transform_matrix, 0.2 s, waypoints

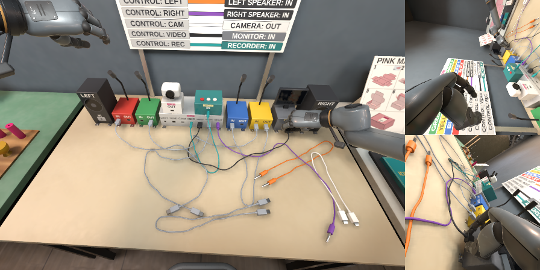R 630 -355 39, 44 7 -90, 23 95 18, 4, tips 17 33 123, 25 63 125, 6 45 63, -14 43 56. L 588 263 408, 75 -4 -66, -19 94 -28, 19, tips 17 -22 123, 26 -71 125, 6 -44 75, -13 -40 67. Base. Head 0 50. Camera 126 0 601, 64 0 -77, 0 -100 0
right matrix: -0.868 0.232 0.438 0.630 0.289 0.955 0.067 -0.355 -0.403 0.185 -0.896 0.039; gripper: 0.004; thumb: 0.017 0.033 0.123; index: 0.025 0.063 0.125; middle: 0.006 0.045 0.063; ring: -0.014 0.043 0.056
left matrix: -0.636 -0.190 0.748 0.588 -0.333 0.942 -0.044 0.263 -0.697 -0.277 -0.662 0.408; gripper: 0.019; thumb: 0.017 -0.022 0.123; index: 0.026 -0.071 0.125; middle: 0.006 -0.044 0.075; ring: -0.013 -0.040 0.067
base: 0.000 0.000 0.000
head: -0.001 0.874

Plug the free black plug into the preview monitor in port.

right matrix: -0.852 0.225 0.473 0.634 0.281 0.958 0.050 -0.354 -0.442 0.176 -0.880 0.039; gripper: 0.000; thumb: 0.021 0.058 0.114; index: 0.023 0.039 0.114; ring: -0.013 0.043 0.056
left matrix: -0.636 -0.190 0.748 0.589 -0.333 0.942 -0.043 0.263 -0.696 -0.276 -0.663 0.407; gripper: 0.018; thumb: 0.017 -0.022 0.124; index: 0.026 -0.071 0.126
base: 0.000 0.000 0.001
